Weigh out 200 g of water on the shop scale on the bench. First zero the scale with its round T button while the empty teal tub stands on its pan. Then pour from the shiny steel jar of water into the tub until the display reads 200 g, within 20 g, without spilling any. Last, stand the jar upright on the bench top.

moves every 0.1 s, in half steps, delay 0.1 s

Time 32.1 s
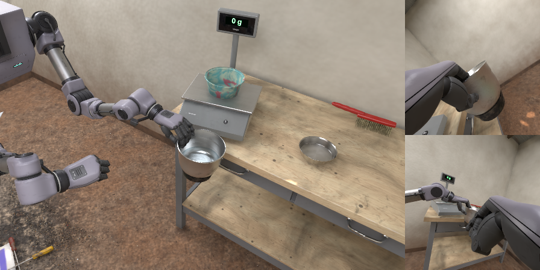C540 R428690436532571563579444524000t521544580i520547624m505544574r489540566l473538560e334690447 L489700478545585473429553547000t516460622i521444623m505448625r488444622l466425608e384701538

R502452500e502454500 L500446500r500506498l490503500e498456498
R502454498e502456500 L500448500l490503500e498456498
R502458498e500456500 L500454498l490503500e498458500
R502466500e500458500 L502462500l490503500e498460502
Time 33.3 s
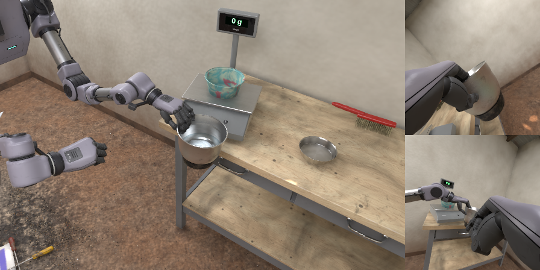C540 R428674436532571563579444524000t521544580i520547624m505544574r489540566l473538560e334672447 L489685478546585473429553547000t516460622i521444623m505448625r488445622l466425608e384683539

Lm500512492l489503500
R502492498 L502488500l489503500
R502480498e500482500 L502474500l489503500e500482500
R502464498e500464500 L502456500l489503500e500464500
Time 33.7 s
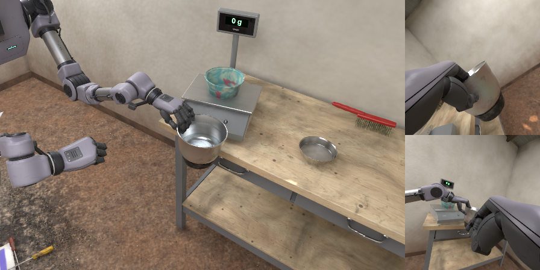C540 R428673436532571563579444524000t521544580i520547624m505544574r489540566l473538560e334672447 L489684478545585473429553547000t516460622i521444623m505448625r488445622l466425608e384683538

R502450498e500454500 L502442498l488503500e500454498
R502444500e502454500 L502438500l488503500e500454498
R502446500e502454500 L500444500l488503500e500454498
R502454500e500456500 L500450500l488503500e500456500
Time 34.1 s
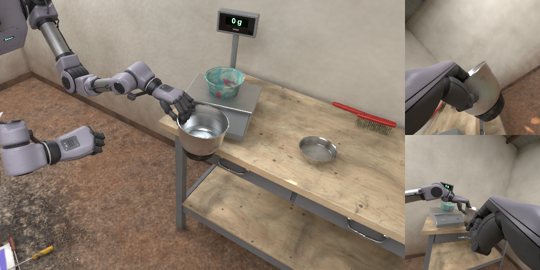C540 R428662436532571563579443524000t521544580i520547624m505544574r489540566l473538560e334663447 L489673478546585473429553547000t516460622i521444623m505448625r488445622l466425608e384674538

R502460498e500456500 L500456500l488503500e498458500
R502468500e500458500 L500462500l488503500e498460502
R502480500e500474500 L502474500l488502500e498476502
Ll488502501
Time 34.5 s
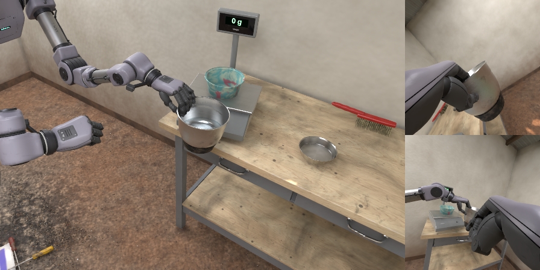C540 R428655436532571563579443524000t521544580i520547624m505544574r489540566l473538560e334653447 L489665478545585473429553547000t516460622i521444623m505448625r489445622l466425607e384664538

Ll488503501
Ll488503500
R502496498 Ll488504500
Ll488503500
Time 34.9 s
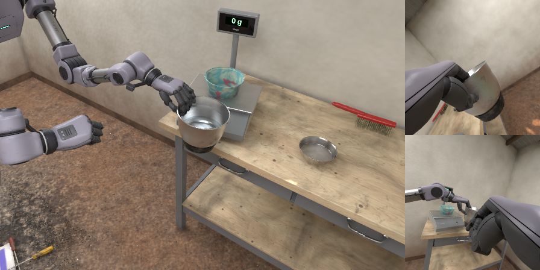C540 R428655436532571563579444524000t521544580i520547624m505544574r489540566l473538560e334653447 L489665478545585473429553547000t516460622i521444623m505448625r488445622l466425608e384663538

L500494500l487503500 B505503506
Ll487503500 B517510519
Ll487503500 B530519535
Lt503469483l487504500 B539525546
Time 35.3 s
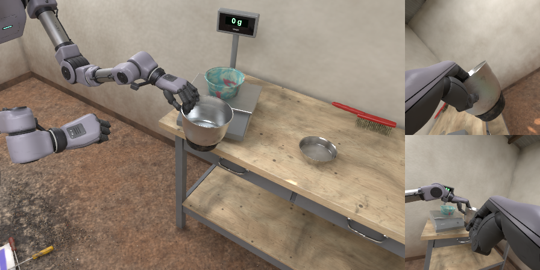C540 R436655440529571564578444526000t521544580i520547624m505544574r489540566l473538560e339653447 L495666484546585474427553544000t516461622i521444623m505448625r488444622l466424607e387663540

Ll487504500 B543528552
Ll487504501 B539525547
Ll487503501 B531520537
Lt501470483i499515493l501504502 B518511520
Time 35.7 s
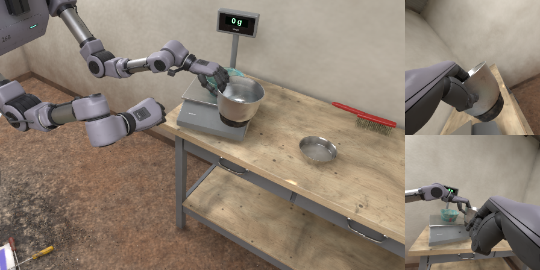C540 R472654461520571568573443538000t521544580i520547624m505544574r489540566l473538560e373653454 L525665513550585482422553534000t516460622i521444624m505448624r489445622l466425608e407663552

hold
Lt502470484l499504501
Ll498502500
Ll498502500
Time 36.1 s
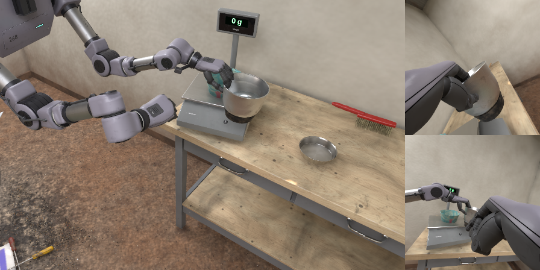C540 R476655464518571568573444539000t521544580i520547624m505544574r489540566l473538560e382653456 L527666517550585482421553532000t516461622i521444623m505449624r489445622l467427609e412663556

Ll498502500
Ll498502500
Ll498502500
Lm500511493l498502500
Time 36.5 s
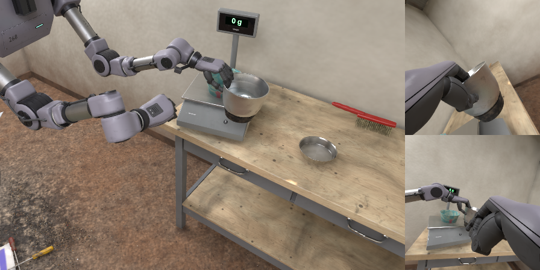C540 R476655464519571568573444539000t521544580i520547624m505544574r489540566l473538560e381653456 L527665517550585483421553532000t516461622i521444623m505449624r489445622l467427609e412663556

Ll498502500
Li499515494l498502500
Ll498502500
L502494500l498502500
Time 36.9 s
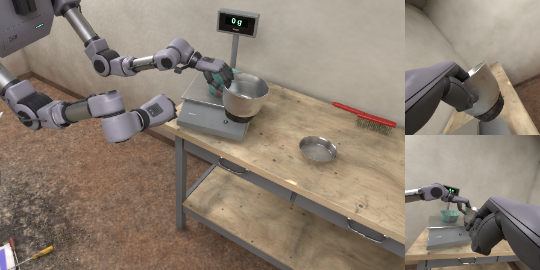C540 R476655464519571568573444539000t521544580i520547624m505544574r489540566l473538560e381653456 L527665517550585483421553532000t516461622i521444624m505449624r489445622l467427609e412663556

Lr500505498l498502500
Ll498502500
Ll498502500
Ll498502500
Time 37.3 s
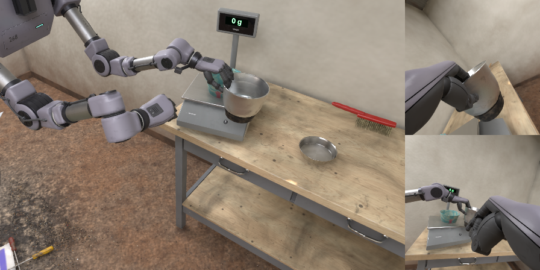C540 R476655464519571568573444539000t521544580i520547624m505544574r489540566l473538560e381653456 L528665517550585482421553532000t516461622i521444624m505449624r489445622l467427609e412663556

Ll498502500
Ll498502500
Ll497502500
Ll497502500
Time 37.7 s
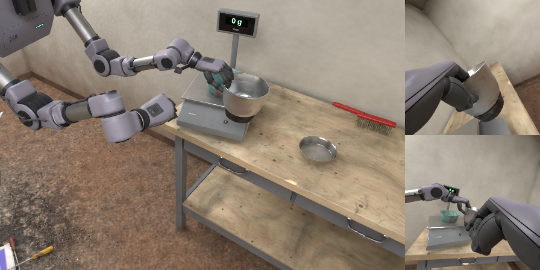C540 R476655464519571568573444539000t521544580i520547624m505544574r489540566l473538560e381653456 L528665517550585483421553532000t516461622i521444624m505449624r489445622l467427609e412663556

Ll497502500
Ll497502500
Ll497502500
Ll497502500
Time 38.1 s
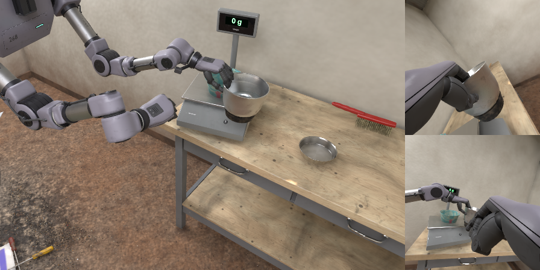C540 R476655464519571568573444539000t521544580i520547624m505544574r489540566l473538560e381653456 L528665517550585483421553532000t516461622i521444624m505449624r489445622l467427609e412663556

Ll497502500
Ll497502500
Lm500510494l497502500
Ll497502500
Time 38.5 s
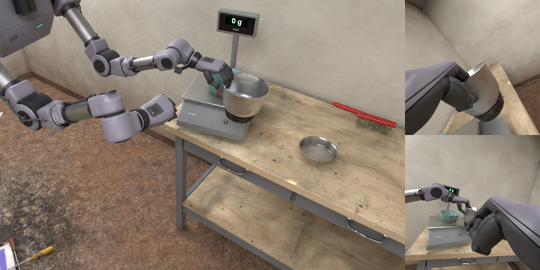C540 R476655464519571568573444539000t521544580i520547624m505544574r489540566l473538560e381653456 L528665517550585483421553532000t516461622i521444624m505449624r489445622l467427609e412663556

Ll497502500
Ll497502500
Ll497502500
Ll497502500
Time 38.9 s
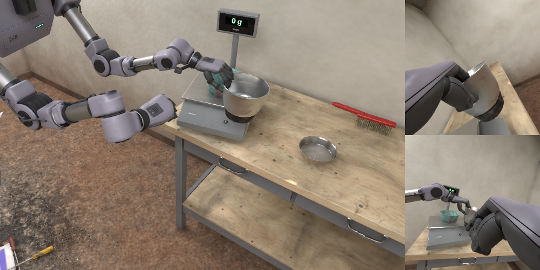C540 R476655464519571568573444539000t521544580i520547624m505544574r489540566l473538560e381653456 L528665517550585483421553532000t516461622i521444624m505449624r489445622l467427609e412663556

Ll497502500
Lt503470484l497502500
Ll497502500
Ll497502500
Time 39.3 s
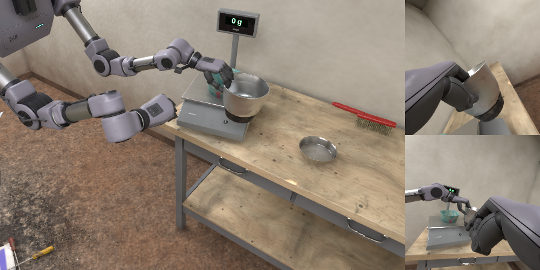C540 R476655464519571568573444539000t521544580i520547624m505544574r489540566l473538560e381653456 L528665517550585483421553532000t516461622i521444624m505449624r489445622l467428609e412663556

Lr500504498l496502500
Ll496502500
Ll496502500
Ll496502500
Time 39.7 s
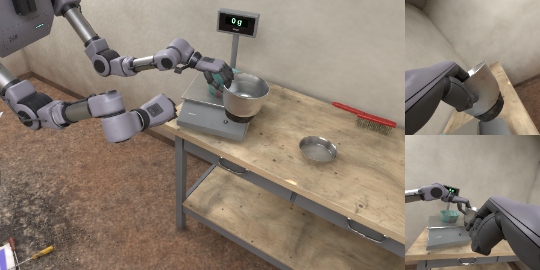C540 R476655464519571568573444539000t521544580i520547624m505544574r489540566l473538560e381653456 L528665517550585483421553532000t516461622i521444624m505449624r489445622l467427609e412663556

Ll496502500
Ll496502500
L501490502499498496500l496502500
L503478511497492495500l496502500
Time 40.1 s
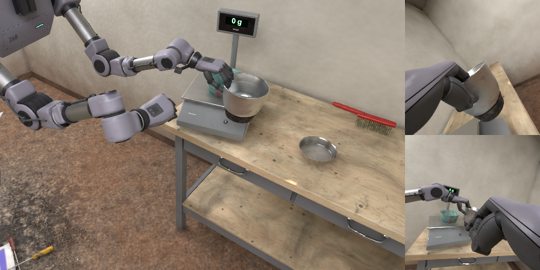C540 R476655464519571568573444539000t521544580i520547624m505544574r489540566l473538560e381653456 L528665517550585483421553532000t516461622i521444624m505449624r489445622l467427609e412663556

L505464520495484495500l496502500
L512450528495476495500l496502500
L516446527497470497500l496502500
L517448521498466500500l496502500
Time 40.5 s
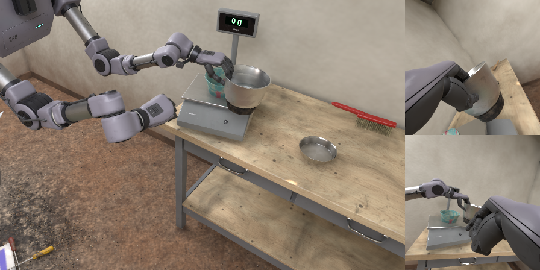C540 R476655464519571568573444539000t521544580i520547624m505544574r489540566l473538560e381653456 L529658522552585488418553519000t516461622i521444624m505449624r489445621l467427609e413662555

L515450512500466500500l496502500
L513454505500466500500l496502500
L512456501500466500500l496502500
L511458499500466502500l496503500
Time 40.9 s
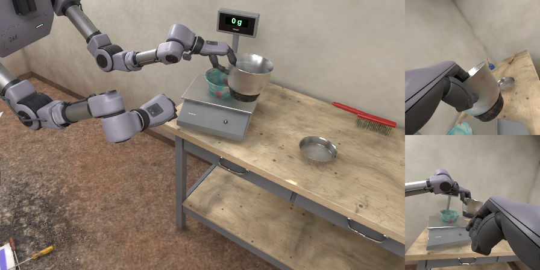C540 R476655464519571568573444539000t521544580i520547624m505544574r489540566l473538560e381653456 L532649525550586500414550497000t516461622i521444624m505448624r489445621l467428609e417655550

L509462496500468502500l496503500
L505466495498468501500l496503500
L500470498496468501500l496502500
L498474500496468501500l495502500
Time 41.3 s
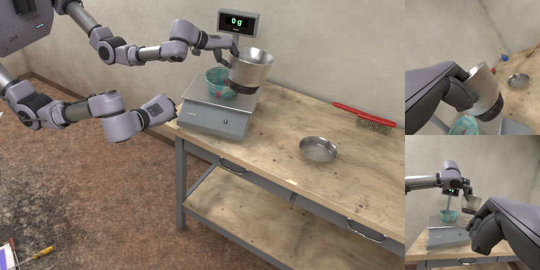C540 R476655464519571568573444539000t521544580i520547624m505544574r489540566l473538560e381653456 L533643525545589510415546474000t516461622i521444624m505449624r489445621l467428609e422644545

L496478501496468501500m500509494l495502500
L493484502496472501500r500503499l495502500
L491488504495474503500l495502500
L490492506495476503500l495502500
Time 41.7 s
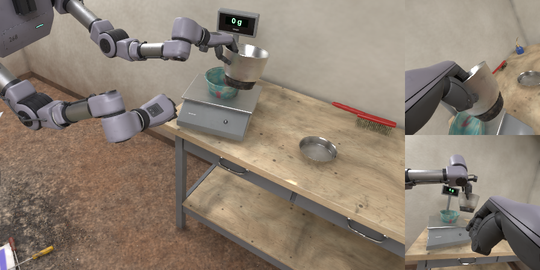C540 R476655464519571568573444539000t521544580i520547624m505544574r489540566l473538560e381653456 L532640525539591515422541454000t516460622i521444624m505448624r489445622l467428609e425635542

L490492508495476503500r500504498l495503500
L488494507495476503500l495503500
L488496507495478503500l495502500
L487498509497480503500r500503499l495502500
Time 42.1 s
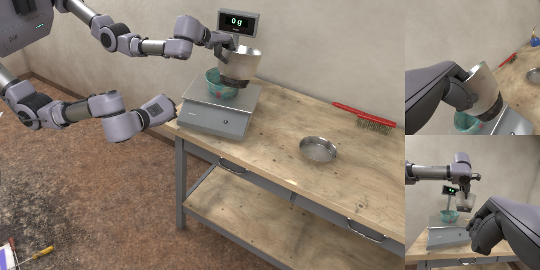C540 R476655464519571568573443539000t521544580i520547624m505544574r489540566l473538560e381653456 L529640527532593516430534438000t516460622i521444624m505448624r489445621l467428608e427629541

L487498509497480503500m500509495l495502500
L487498509497480503500l495502500
L487500509497482503500l495502500
L487500509499482504500l495502500
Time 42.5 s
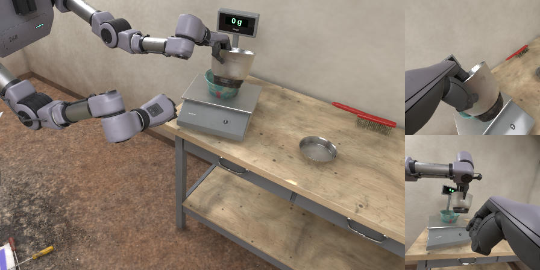C540 R476655464519571568573444539000t521544580i520547624m505544574r489540566l473538560e381653456 L525641529526595515438528426000t516460622i521444624m505448625r489445622l467428608e428625540

L485500509499482504500l495502500
L483500510497482503500l495502500
L485502511497482505500l494502500
L493496513495488505500l494502500
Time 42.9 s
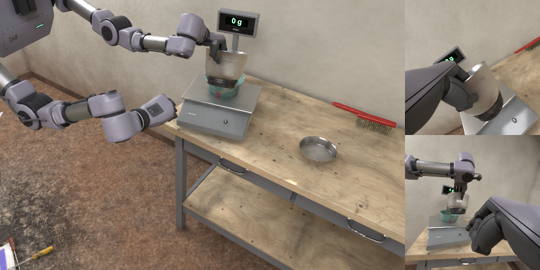C540 R476655464519571568573444539000t521544580i520547624m505544574r489540566l473538560e381653456 L521643531520597514448522418000t516460622i521444624m505448625r489445622l467428608e429623540

L502486515491496504500l494502500
L506484516488500505500r500504499l494502500
L506486516488500505500l494502500
L507488512491500502500l494502500
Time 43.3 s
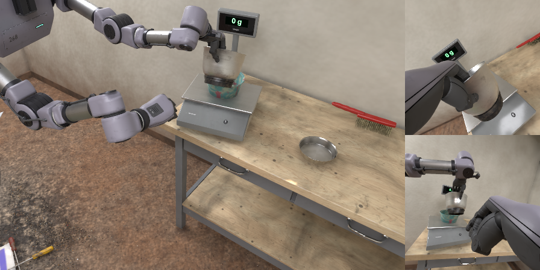C540 R476654464519571568573443539000t521544580i520547624m505544574r489540566l473538560e381653456 L521642534514599505450512414000t516460622i521444624m505448625r489445622l467428608e431621542

L506490508496502501500r500505498l494502500
L503492505502500500500l494502500
L501492502l494502500
L500492500504500499500l494502500
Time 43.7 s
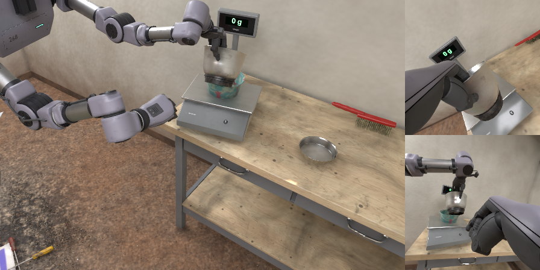C540 R476655464519571568573444539000t521544580i520547624m505544574r489540566l473538560e381653456 L522642535512599501450507414000t516460622i521444624m505448625r489445622l467428608e432621544

Ll494502500
L502494500504500501500l494502500
Ll494502500
L502492500504500499500l494502500
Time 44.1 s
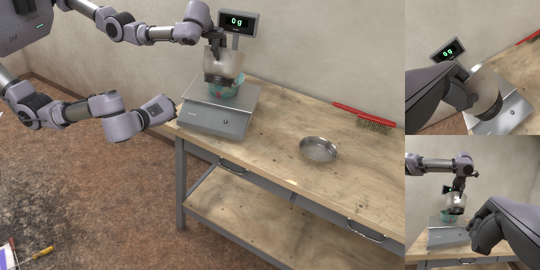C540 R476655464519571568573444539000t521544580i520547624m505544574r489540566l473538560e381653456 L522642535511599502450507414000t516460622i521444624m505448625r489445622l467428608e432621544

Ll494502500
Ll494502500
Ll493502500
Ll493502500
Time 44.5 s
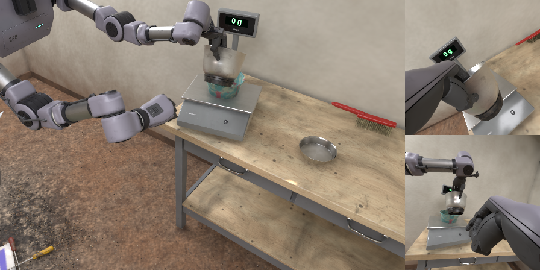C540 R476655464519571568573444539000t521544580i520547624m505544574r489540566l473538560e381653456 L522642535511599502450507414000t516460622i521444624m505448625r489445622l467428608e432620544

Ll493502500
Ll493502500
Ll493502500
Ll493502500
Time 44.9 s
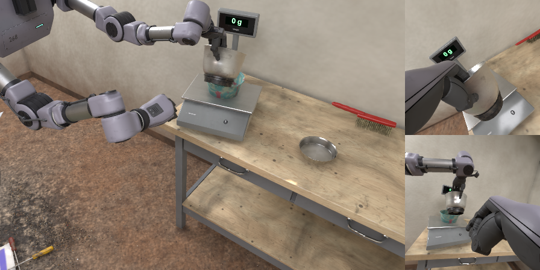C540 R476655464519571568573444539000t521544580i520547624m505544574r489540566l473538560e381653456 L522642535511599502450507414000t516460622i521444624m505448625r489445622l467428608e432620544

Ll493502500
Ll493502500
Ll493502500
Ll493502500
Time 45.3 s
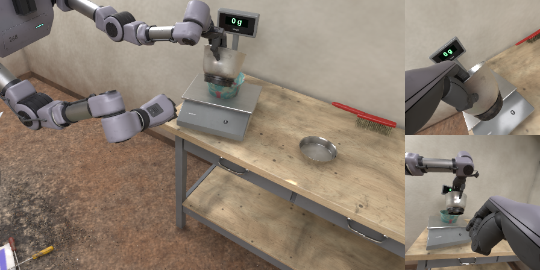C540 R476655464519571568573444539000t521544580i520547624m505544574r489540566l473538560e381653456 L522642535511599502450507414000t516460622i521444624m505448625r489445622l467428608e432620544

Lt503471485l493502500
Ll493502500
Ll493502501
Ll493502501
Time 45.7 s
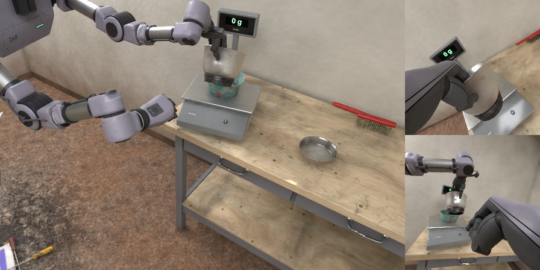C540 R476655464519571568573444539000t521544580i520547624m505544574r489540566l473538560e381653456 L522642535511599502450507414000t516460622i521444624m505448625r489445622l467428608e432620544

Ll493503500
Ll493503500
Ll493502500
Li499515493l492502500
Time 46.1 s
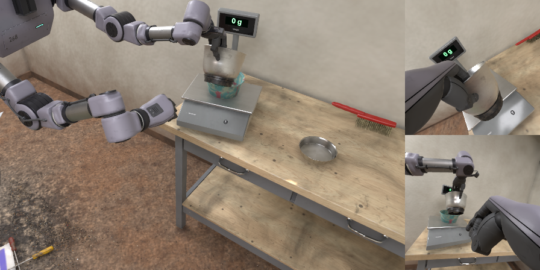C540 R476655464519571568573444539000t521544580i520547624m505544574r489540566l473538560e381653456 L522642535511599502450507414000t516460622i521444624m505448625r489445622l467428608e432620544

Ll492502500
Ll492502500
Ll492502500
Ll492503500
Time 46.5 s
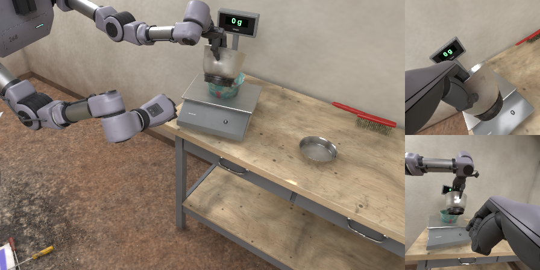C540 R476655464519571568573444539000t521544580i520547624m505544574r489540566l473538560e381653456 L522642535511599502450507414000t516460622i521444624m505448625r489445622l467428608e432620544

Ll492503500
L501490502501498502500l492503500
L503488505499498506500l492502500
L504484507493498504500l492502500
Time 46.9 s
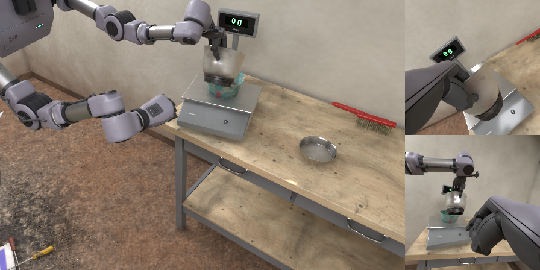C540 R476655464519571568573444539000t521544580i520547624m505544574r489540566l473538560e381653456 L522641535509600501450506414000t516460622i521444624m505448625r489445622l467428608e433619544

L506484508491500504500l492502500
L504486507489500503500l492502500
L504486509489500503500l492503500
L506488510491500504500l492503500
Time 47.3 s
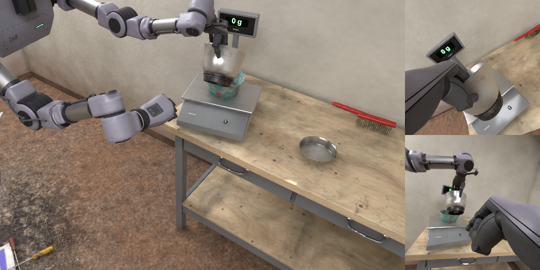C540 R476655464519571568573443539000t521544580i520547624m505544574r489540566l473538560e381653456 L522640537506600492450496413000t516460622i521444624m505448625r489445622l467428608e435617546

L506488510491500504500r500505498l492502500
L504492509491500504500l492502500
L504496509491500504500l492502500
L504496509493500502500l492502500
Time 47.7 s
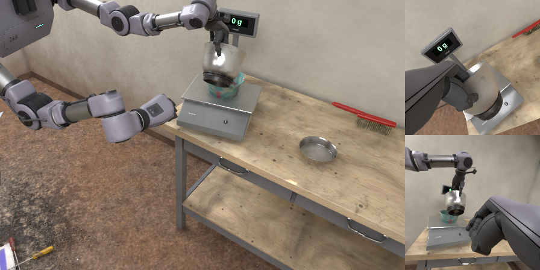C540 R476655464519571568573443539000t521544580i520547624m505544574r489540566l473538560e381653456 L523639538502599483451486414000t516460622i521444624m505448625r489445622l467428608e436616549

L504494507493500502500l492502500
L504496507495500503500l492502500
L504494507496500501500l492502500
L504494507496500501500l492502501
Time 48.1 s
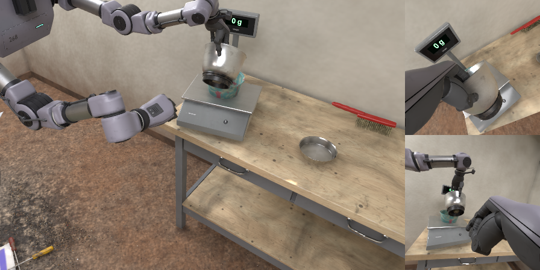C540 R476655464519571568573444539000t521544580i520547624m505544574r489540566l473538560e381653456 L523640540499597477451480415000t516459622i521444624m505448625r489445622l467428608e438616551

L504494507496500501500l492502501
L505494505496500501500l492503500
L503494505496500501500l492503500
L503494505498500501500r500506497l491502500
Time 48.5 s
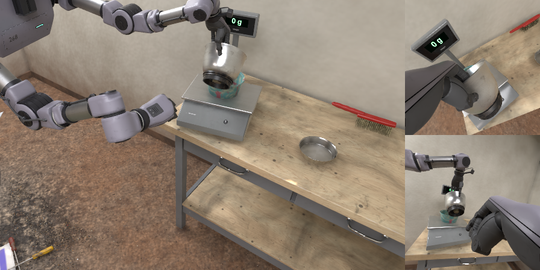C540 R476655464519571568573444539000t521544580i520547624m505544574r489540566l473538560e381653456 L524640541498596472452475416000t516459622i521443624m505448625r489445622l467428608e439616553

L502494507498500501500i499516493l491502500
L503494505l491502500
L503494505498500500500r500505498l491502500
L503494503l491502500
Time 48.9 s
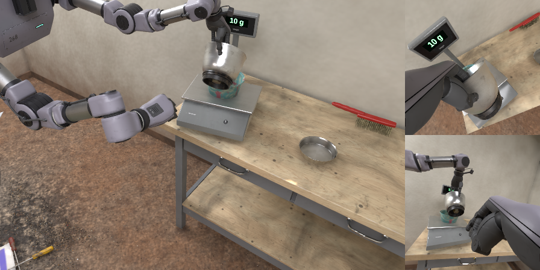C540 R476655464519571568573444539000t521544580i520547624m505544574r489540566l473538560e381653456 L524640541497595469452472417000t516459622i521443624m505448625r489445622l467428608e439616554

L503494505498500501500l491502500
L503494505t503473486l491502500
L503494505498500501500l491502500
L503494505l491502500
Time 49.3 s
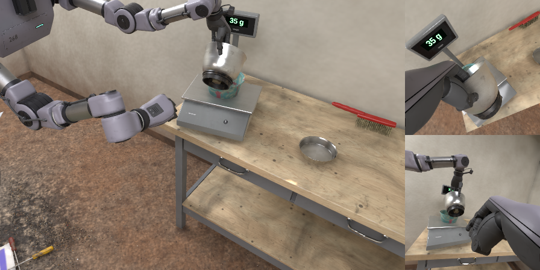C540 R476655464519571568573444539000t521544580i520547624m505544574r489540566l473538560e381653456 L524640542496594467452469418000t516459622i521443624m505447625r489445622l467428608e440616555

L503494505498500500500l491502500
L503494505498500500500l491502500
L503494505498500501500t501473485i499517492m500511493r500506497l500503502
L503494505t502473485r500506497l498503501
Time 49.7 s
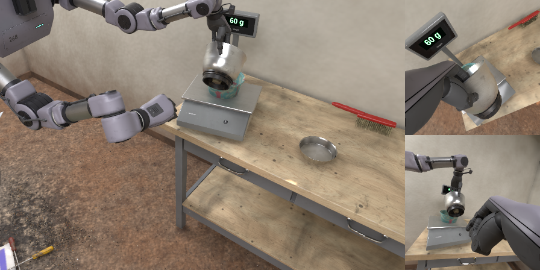C540 R476655464519571568573444539000t521544580i520547624m505544574r489540566l473538560e381653456 L524640543495593464452466419000t516459622i521443624m505447625r489445622l467428608e440617556

L503494503498500500500l498503501
L503496503498500501500l497502500
L503494505498500501500m500511494r500505498l497502500
L503492505498500500500r500505498l497502500
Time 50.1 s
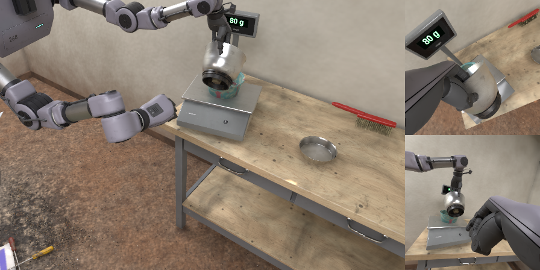C540 R476655464519571568573444539000t521544580i520547624m505544574r489540566l473538560e381653456 L525640543494592462453463420000t516459622i521443624m505447625r489445622l467430609e441616557

L503494505498500500500t502473486r500505498l497502500
L503496505498500501500r500505498l497501500
L503494505r500505498l497501500
L503494503500500500500r500505498l497501500
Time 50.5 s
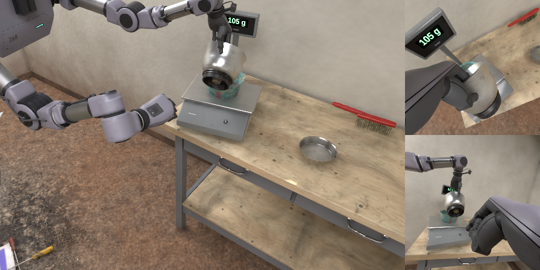C540 R476655464519571568573444539000t521544580i520547624m505544574r489540566l473538560e381653456 L525640544493591459453461421000t516459622i521443624m505447625r489445622l467430609e441616558

Lr500505498l497502500
Lr500505498l497502500
Lr500505498l497502500
Lr500505498l497502500
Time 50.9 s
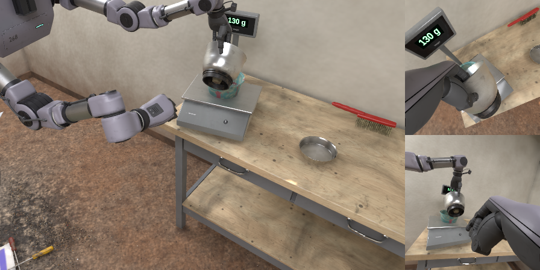C540 R476655464519571568573444539000t521544580i520547624m505544574r489540566l473538560e381653456 L525640544493591459453461421000t516459622i521443624m505447625r489445622l467430609e441616559

Lr500505498l497501500
L500496502r500505498l497501500
L498496501r500505498l497501500
Lr500505498l497502500
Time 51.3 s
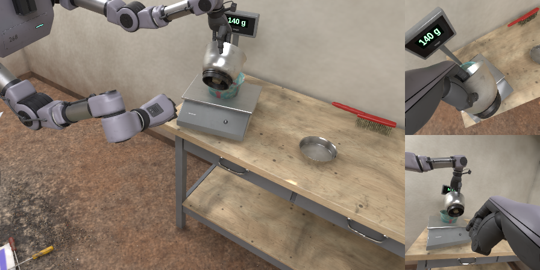C540 R476654464519571568573444539000t521544580i520547624m505544574r489540566l473538560e381653456 L525640544493591459453461421000t516459622i521443624m505447625r489445622l467430609e441616559

L500494500500502500500r500505498l497502500
Lr500505498l497502500
Lr500505498l497502500
Lr500505498l496502500
